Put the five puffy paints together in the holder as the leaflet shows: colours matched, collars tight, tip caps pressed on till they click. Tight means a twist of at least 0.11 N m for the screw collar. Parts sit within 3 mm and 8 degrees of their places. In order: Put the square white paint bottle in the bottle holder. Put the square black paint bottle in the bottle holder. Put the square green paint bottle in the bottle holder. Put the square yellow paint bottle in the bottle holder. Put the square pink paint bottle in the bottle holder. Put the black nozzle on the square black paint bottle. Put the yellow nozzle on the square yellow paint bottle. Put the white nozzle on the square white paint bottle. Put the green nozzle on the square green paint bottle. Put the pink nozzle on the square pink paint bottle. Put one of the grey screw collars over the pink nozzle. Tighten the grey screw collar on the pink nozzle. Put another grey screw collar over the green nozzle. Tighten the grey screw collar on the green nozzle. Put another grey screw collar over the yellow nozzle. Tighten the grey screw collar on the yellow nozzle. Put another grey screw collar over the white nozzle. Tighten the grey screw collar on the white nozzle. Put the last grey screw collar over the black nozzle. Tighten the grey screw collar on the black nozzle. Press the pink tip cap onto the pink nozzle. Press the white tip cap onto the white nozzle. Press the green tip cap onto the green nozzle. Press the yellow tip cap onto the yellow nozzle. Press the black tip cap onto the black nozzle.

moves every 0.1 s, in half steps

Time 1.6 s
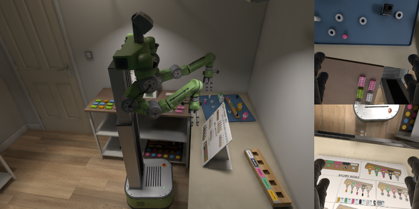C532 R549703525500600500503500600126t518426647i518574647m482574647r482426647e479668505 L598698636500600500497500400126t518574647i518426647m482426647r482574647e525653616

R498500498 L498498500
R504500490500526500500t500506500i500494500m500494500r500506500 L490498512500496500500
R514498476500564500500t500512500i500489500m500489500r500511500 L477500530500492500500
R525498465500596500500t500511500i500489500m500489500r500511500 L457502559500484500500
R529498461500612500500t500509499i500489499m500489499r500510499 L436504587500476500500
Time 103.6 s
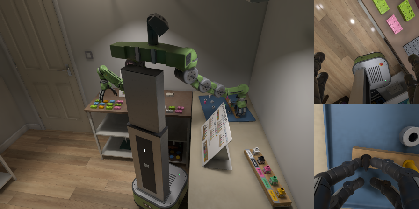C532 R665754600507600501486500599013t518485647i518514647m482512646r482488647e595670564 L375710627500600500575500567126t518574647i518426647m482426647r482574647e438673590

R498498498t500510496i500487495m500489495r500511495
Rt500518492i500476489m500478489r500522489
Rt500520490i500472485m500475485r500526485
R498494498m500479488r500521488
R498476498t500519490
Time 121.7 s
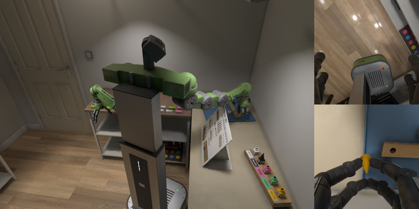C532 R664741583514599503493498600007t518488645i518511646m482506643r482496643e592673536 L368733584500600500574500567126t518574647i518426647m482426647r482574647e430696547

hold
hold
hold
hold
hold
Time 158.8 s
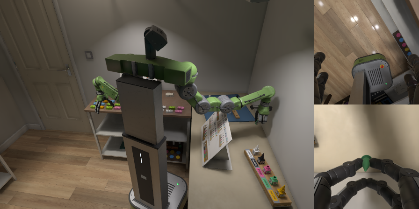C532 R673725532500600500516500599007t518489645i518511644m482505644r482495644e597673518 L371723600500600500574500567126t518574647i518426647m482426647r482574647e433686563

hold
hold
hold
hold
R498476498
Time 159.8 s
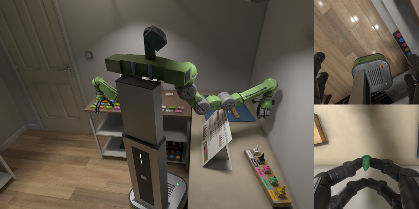C532 R672709528501600500516500599007t518489645i518511644m482505644r482495644e597666516 L370723599500600500574500567126t518574647i518426647m482426647r482574647e433686563

R482470392498496502500
R478484372498494502500
R476494364498492500500
R476498364498492500500
R476500366496492502500
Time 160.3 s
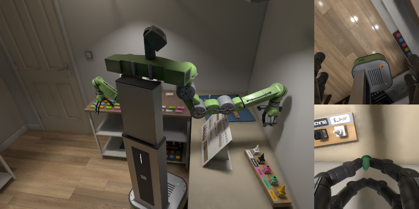C532 R667705497501600500511500599007t518489645i518511644m482505644r482495644e592665502 L370723599500600501574500567126t518574647i518426647m482426647r482574647e433686563

R476500366496494502500
R476500366496494500500
R476500366498492500500e492488442
R476498368498492500500e494484442
R478498368496492500500e498484440
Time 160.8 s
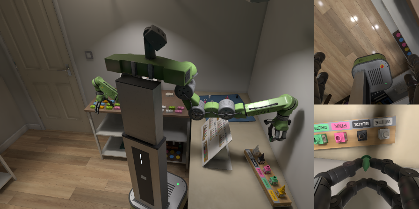C532 R661705463500600498504502600007t518489645i518511644m482505644r482495644e590663487 L370723599500600500574500567126t518574647i518426647m482426647r482574647e433686563

R478500368496492500500e500488440
R478504370496494500500e502486438
R478516378498496498500e498490440
R480532390498496498500e498498446
R486554424e498520462 Le500500500
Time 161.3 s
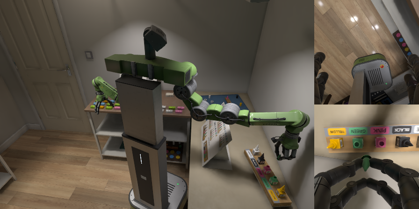C532 R656708434500600497499503600007t518489645i518511644m482505644r482495644e589660471 L370723599500600501574500567126t518574647i518426647m482426647r482574647e433686563

R492574458
R496592486
R500594498
R500578504
R500550504
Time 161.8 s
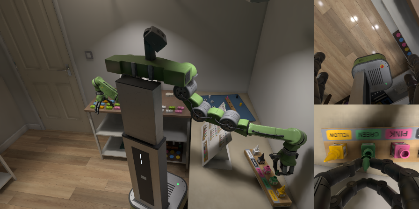C532 R654730425500600497498503600007t518489645i518511644m482505644r482495644e589669468 L370723599500600500574500567126t518574647i518426647m482426647r482574647e433686563

R500524504
hold
hold
Rt500518491i500476488
hold
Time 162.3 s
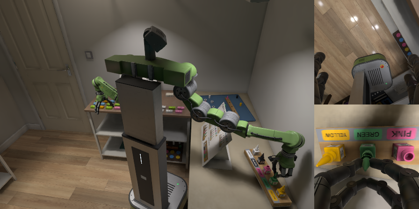C532 R654733425501600496498504600007t518489645i518511644m482505644r482495644e589671469 L370723599500600501574500567126t518574647i518426647m482426647r482574647e433686563

hold
R498498504
R498498504
hold
hold
hold
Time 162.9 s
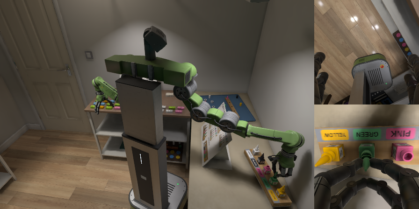C532 R654733426501600496498504600007t518489645i518511645m482505644r482495644e589672469 L370723599500600501574500567126t518574647i518426647m482426647r482574647e433686563

R498500500
R498504500
R498506500
R498508500
R498510500
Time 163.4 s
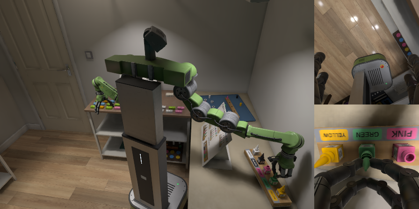C532 R654735425501600496498504600007t518489645i518511645m482505644r482495644e589672469 L370723599500600501574500567126t518574647i518426647m482426647r482574647e433686563

R498510500
R498508500
hold
hold
hold
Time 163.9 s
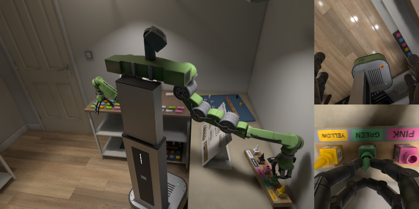C532 R654737425501600496498504600007t518489645i518511645m482505644r482495644e589673469 L370723599500600501574500567126t518574647i518426647m482426647r482574647e433686563

R498498502t500510496i500486495m500487494r500513494
R498496502t500501500i500498500m500499500r500501500
Rt500499500i500501500m500501500r500499500
R498496500t500499500m500501500r500499500
R498496500t500498499i500502499m500501499r500499499
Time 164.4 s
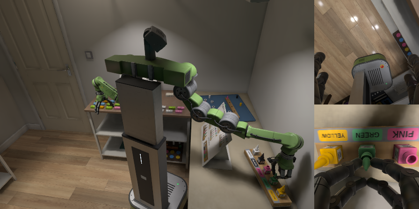C532 R654736425501600496498504600011t518487646i518513645m482507645r482493645e589673469 L370723599500600501574500567126t518574647i518426647m482426647r482574647e433686563

Rt500498499i500502499m500502499r500498499
Rt500497500i500503500m500502500r500498500
Rt500498500m500505500r500495500
R498494502t500499501m500507502r500493502
R498474502t500499501i500501501m500507502r500493502
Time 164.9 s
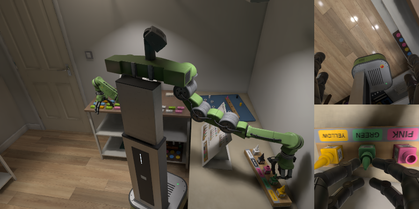C532 R654736425501600496498504600017t518484646i518516645m482513645r482487645e589673469 L370723599500600501574500567126t518574647i518426647m482426647r482574647e433686563

R498448502t500499501i500501501m500506502r500494501
R500412500i500501501r500496501
R498386502t500499500
R498374508
R500380522t500497500i500503500m500504500r500497500
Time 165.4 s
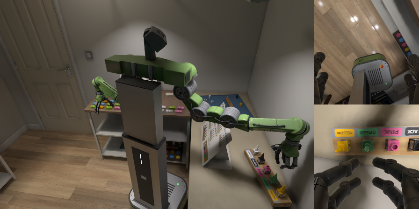C532 R654711426502600496498504600019t518482646i518517646m482517646r482482647e589664469 L370723599500600501574500567126t518574647i518426647m482426647r482574647e433686563

R504404554t500497500i500504500r500497500
R508430590t500497500
R510460620502496502500e494484562
R512478636
R512494642500494502500
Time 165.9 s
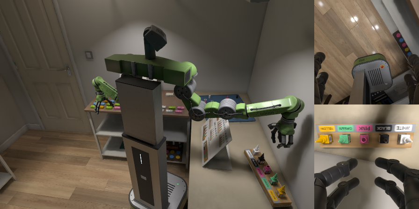C532 R657698452502600496497504600027t518479646i518521646m482521646r482479647e588657481 L370723599500600501574500567126t518574647i518426647m482426647r482574647e433686563

R510500642500494502500
R510500642502494502500
R512498642502494502500
R512500642502492502500
R510500640502492500500
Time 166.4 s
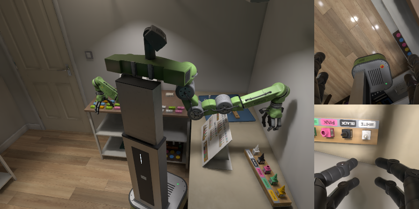C532 R661698488501600496490505599027t518479646i518521646m482521646r482479647e588660498 L370723599500600500574500567126t518574647i518426647m482426647r482574647e433686563

R510500640502494500500e504490560 Le500502500
R510498638502494500500e510486560
R510496638502494500500e516490562
R510498638502492500500e518496562
R512498638e520492566
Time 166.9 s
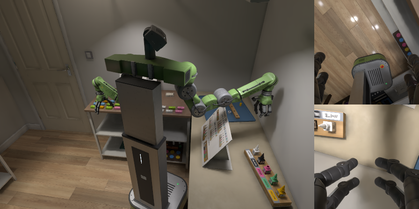C532 R664698524501600496485504599027t518479646i518521646m482521646r482479647e591658514 L370723599500600500574500567126t518574647i518426647m482426647r482574647e433686563

R512502638502494500500
R510518632500494500500
R508540622
R506574596502498498500
R506600566
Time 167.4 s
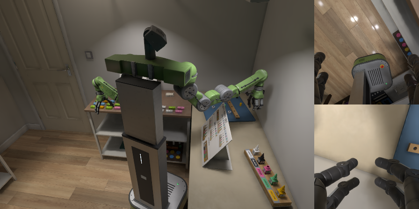C532 R667709555500600495481505598027t518479646i518521646m482521646r482479647e597660530 L370723600500600500574500567126t518574647i518426647m482426647r482574647e433686563

R502612532
R502608510
R500584498
R498554496
R498526496
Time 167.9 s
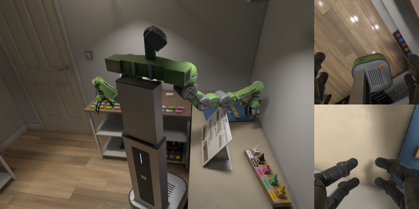C532 R668729558500600496481504598027t518479646i518521646m482521646r482479647e596672532 L370723599500600500574500567126t518574647i518426647m482426647r482574647e433686563

hold
hold
hold
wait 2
R498498496
hold
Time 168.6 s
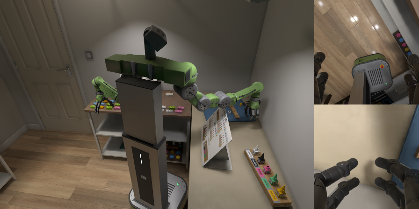C532 R668731557501600496482504598027t518479646i518521646m482521646r482479647e596673532 L370723599500600500574500567126t518574647i518426647m482426647r482574647e433686563

R498498496
hold
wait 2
B506501507
B517503519
B530505534
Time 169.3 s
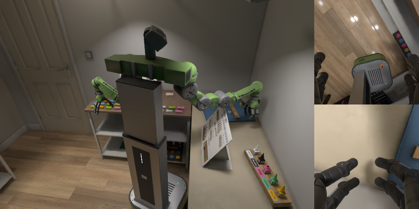C532 R668730562501600497479503598027t518479646i518521646m482521646r482479647e596673537 L369723598500600501573499569126t518574647i518426647m482426647r482574647e433686564

B540507545
B548509554
B553510560
B554510562
B552510559
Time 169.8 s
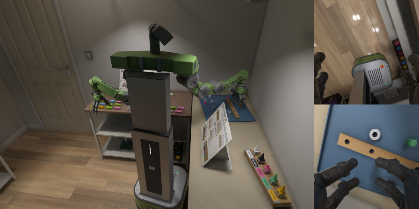C532 R663731623501600496461504592027t518479646i518521646m482521646r482479647e597673582 L363723601500600500558500581126t518574647i518426647m482426647r482574647e431686578

B546509553
B538507544
B528505533
B516502518
hold
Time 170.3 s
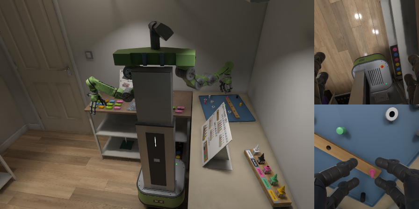C532 R651731665502600496449504586027t518479646i518521646m482521646r482479647e592673615 L357723602500600500546500589126t518574647i518426647m482426647r482574647e428686588

hold
hold
hold
hold
hold
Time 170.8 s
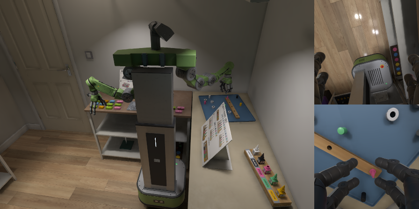C532 R651731664502600497449504586027t518479646i518521646m482521646r482479647e592673615 L357723600500600501546500589126t518574647i518426647m482426647r482574647e428686588

hold
hold
hold
hold
R515510512505500493500
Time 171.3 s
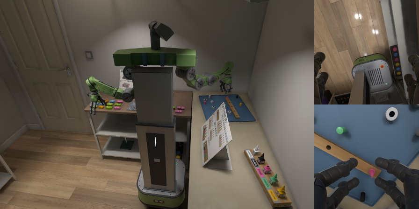C532 R651731664502600497449504586027t518479646i518521646m482521646r482479647e592673615 L357723601500600500546500589126t518574647i518426647m482426647r482574647e428686588

R534524530513500483500
R554538544524500470500
R565548550531500462500
R551546540526502469500
R531534525515502482500
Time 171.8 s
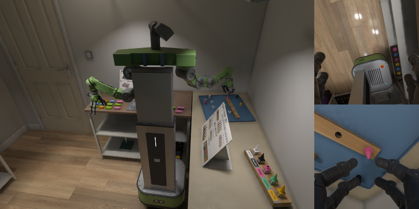C532 R664741674523596513450501586027t518479646i518521646m482521646r482479647e592679615 L357723601500600500546500589126t518574647i518426647m482426647r482574647e428686588

R513518511
hold
hold
hold
hold
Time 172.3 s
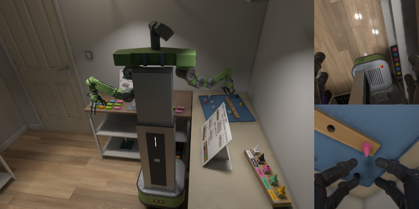C532 R666743676526595515450500587027t518479646i518521646m482521646r482479647e592679615 L357723601500600500546500589126t518574647i518426647m482426647r482574647e428686588

hold
hold
R500498500
hold
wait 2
R496510499t500502500i500498500m500498500r500503500
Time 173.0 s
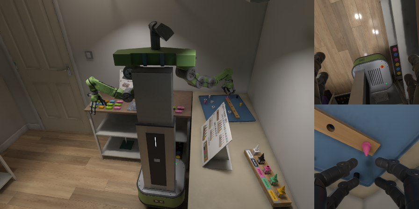C532 R666743676526595515450500587027t518479646i518521646m482521646r482479647e592679615 L357723601500600500546500589126t518574647i518426647m482426647r482574647e428686588

R496522499i500496499m500496499r500505498
R496536499t500509497i500487496m500487496r500514495
R499540497t500503500i500497500m500497500r500503500
R499536497t500503501i500498502m500498502r500501502
R499524497t500501502i500500503m500500503r500499503
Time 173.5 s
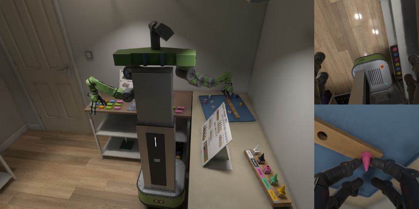C532 R666753676526595515450500587015t518484646i518515646m482515646r482486646e592678616 L357723601500600500546500589126t518574647i518426647m482426647r482574647e428686588

R498510499t500503501i500497501m500497501r500503501
Rt500505500i500494500m500495500r500505500
Rt500504499i500494498m500494498r500505498
R499498497t500511495i500484493m500485493r500514493
Rt500517491i500475486m500477487r500522487
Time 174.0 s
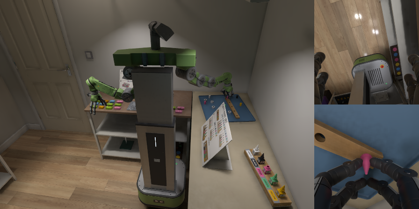C532 R666753676526595515450500587009t518488647i518512647m482507645r482493645e593678616 L357723601500600500546500589126t518574647i518426647m482426647r482574647e428686588

Rr500519490
Rt500517492i500474487m500481490r500519490
Rt500518491i500472485m500479488r500521489
R499494497t500519490i500471484m500478487r500522488
R498478499
R496458494500498500500
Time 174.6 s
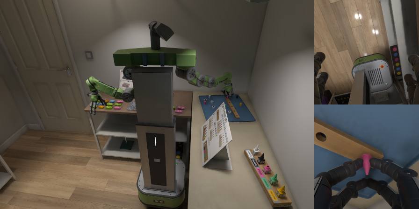C532 R666752676526595515450500587007t518489646i518512646m482505644r482495644e592679616 L357723601500600500546500589126t518574647i518426647m482426647r482574647e428686588

R487446478
R477444453498494499500
R460450423495484496500
R448458399491472495500
R441468384489466496500
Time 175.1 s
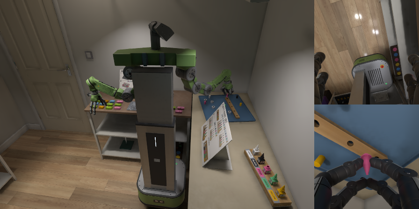C532 R658739662527595516440504580007t518489646i518512646m482505644r482495644e582692604 L357723601500600500546500589126t518574647i518426647m482426647r482574647e428686588

R441472384489462496500
R441476384487460495500
R442478387487462495500
R445480394489468496500
R453482408491476497500
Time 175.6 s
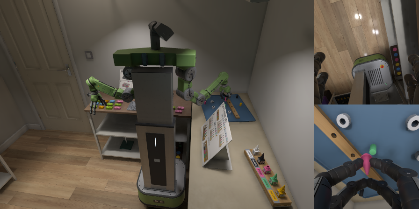C532 R643733634527595517419514557007t518489646i518512646m482505644r482495644e566702585 L357723601500600500546500589126t518574647i518426647m482426647r482574647e428686588

R466488432494486500500
R479492454496494500500
R491498478
hold
hold
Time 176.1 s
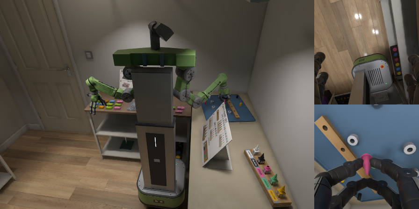C532 R638731624527595516415516551007t518489646i518512646m482505644r482495644e560703580 L357723601500600500546500589126t518574647i518426647m482426647r482574647e428686588

hold
hold
R499498497
B499501496
B494502484
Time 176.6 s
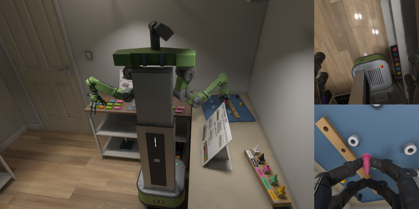C532 R638731623527595515416516551007t518489646i518512646m482505644r482495644e560703580 L357723602500600500547500588126t518574647i518426647m482426647r482574647e428686588

B488505466
B482507449
B478509438
B475510432
B475511431
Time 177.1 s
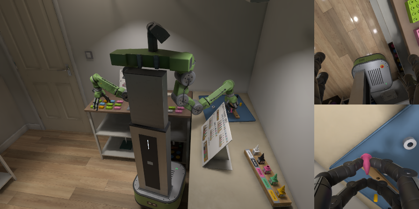C532 R642731587529595510426516565007t518489646i518512646m482505644r482495644e557703558 L362723615500600501561500579126t518574647i518426647m482426647r482574647e429686590

R498500502 B477510437
B482508448
B487505463
B494502481
hold
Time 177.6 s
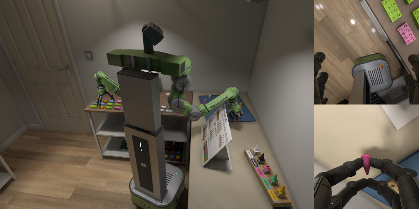C532 R639731554531595506437516576007t518489646i518512646m482505644r482495644e551703539 L367723627500600501573500568126t518574647i518426647m482426647r482574647e430686592

hold
hold
hold
hold
R498476496
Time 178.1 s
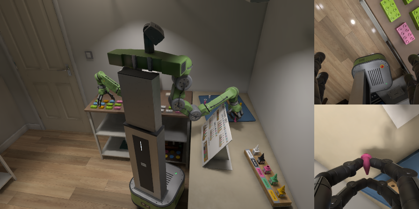C532 R640731555530595506437516576007t518489646i518512646m482505644r482495644e551703540 L367723628500600500573500568126t518574647i518426647m482426647r482574647e430686592

R498450494
R502422480
R505408458
R509418422502500502500
R513440392504502502500
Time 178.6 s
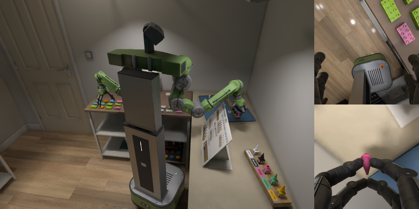C532 R641712544530595507437515576007t518489646i518512646m482505644r482495644e557695538 L367723628500600500573500568126t518574647i518426647m482426647r482574647e430686592

R516468370504502502500
R518486362506502504500
R518498360506504504500
R518500362506504504500
R516500362506504502500
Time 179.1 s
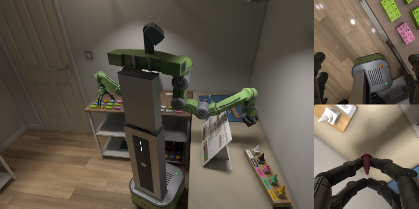C532 R645709509527595512439508579007t518489646i518512646m482505644r482495644e564688525 L367723627500600500573500568126t518574647i518426647m482426647r482574647e430686592

R516498360506504502500
R516500360506504502500
R518500362506504502500
R518500362506504502500
R518500362506504504500
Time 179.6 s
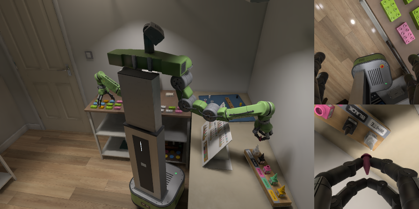C532 R649709474525595518441500580007t518489646i518512646m482505644r482495644e574679506 L367723627500600500573500568126t518574647i518426647m482426647r482574647e430686592

R516506362504504502500t500518491i500470483
R516514370502502500500
R511532394500502500500
R509550424
R507574462
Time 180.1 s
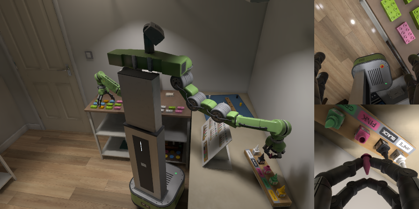C532 R651716447523595521442496581007t518489646i518511646m482505644r482495644e581667486 L367723627500600501573500568126t518574647i518426647m482426647r482574647e430686592

R504586490
R502576504
R502552506
R502526504
hold
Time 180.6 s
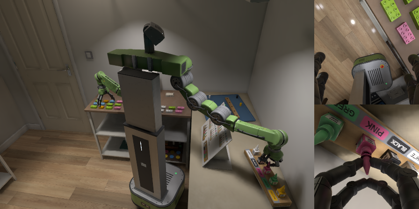C532 R652732446524595520442497581007t518489646i518511646m482505644r482495644e581672486 L367723627500600501573500568126t518574647i518426647m482426647r482574647e430686592

hold
hold
hold
hold
R498500504
hold
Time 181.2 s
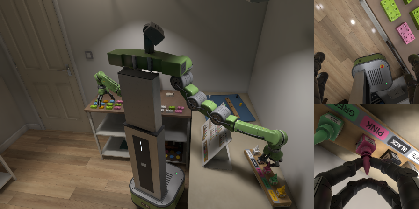C532 R652732446524595520442497581007t518489646i518511646m482505644r482495644e581672486 L367723627500600501573500568126t518574647i518426647m482426647r482574647e430686592

hold
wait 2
R502500502
R504500504500500504500
R504504504
R502508502
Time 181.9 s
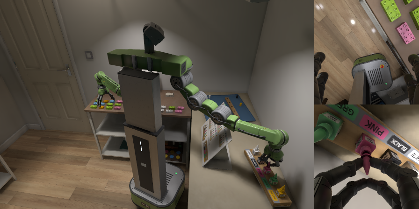C532 R653732446522595520442496581007t518489646i518511646m482505644r482495644e582671486 L367723627500600501573500568126t518574647i518426647m482426647r482574647e430686592

R498510502
R498510502
R498510502
hold
hold
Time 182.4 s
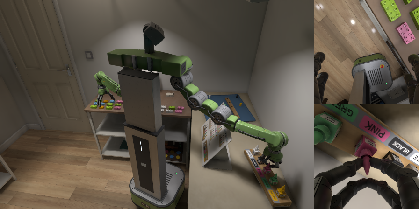C532 R653735447522595520442496581007t518489646i518511646m482505644r482495644e582671486 L367723627500600501573500568126t518574647i518426647m482426647r482574647e430686592

hold
Rt500511495i500481491m500486493r500513493
Rt500502499i500496499m500497499r500503499
R498496500t500499500i500501500m500501500r500499500
R498494500t500499500i500502500m500501500r500499500
